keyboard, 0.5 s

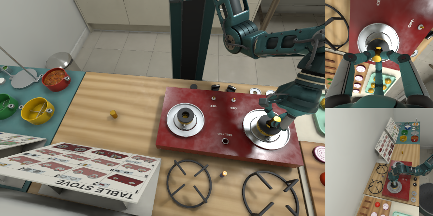R 313 504 237, 0 100 0, 36 0 93, 18, tips 0 -20 152, 11 6 150, -17 10 152. Base. Camera 654, -7 87 49, 100 8 0

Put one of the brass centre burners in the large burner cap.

> a1 f8 w2 k2 x15 index 0 -1 0 middle 0 -1 1
